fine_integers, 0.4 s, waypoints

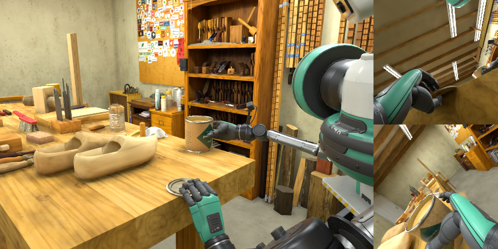R 359 -520 71, 97 23 -10, 23 -97 0, 96, tips 15 -30 113, 21 122 114, 4 122 115, -12 123 112, -29 118 91. L 395 -143 3, 47 -88 0, 0 0 -100, 20, tips 16 -32 123, 21 -66 125, 4 -68 125, -12 -68 122, -27 -70 109. Camera 412 525 355, 0 -97 -24, -100 0 0
35913,-52027,7140,-22091,-2544,-19875,9600,1515,-3040,11255,2131,12158,11427,391,12177,11531,-1247,12287,11162,-2895,11837,9077,39535,-14318,256,-4803,19531,-19456,1954,1595,-3229,12275,2091,-6594,12462,415,-6772,12466,-1239,-6782,12162,-2748,-7017,10921

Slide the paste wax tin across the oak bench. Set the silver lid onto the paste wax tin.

35861,-52048,7142,-22118,-2533,-19856,9600,1523,-2421,11615,2126,11401,11933,391,11359,12073,-1245,11382,11788,-2819,11252,9623,39513,-14334,267,-4815,19535,-19436,1554,1457,-3231,12425,2090,-6170,12525,415,-6222,12520,-1240,-6255,12162,-2750,-6489,10922
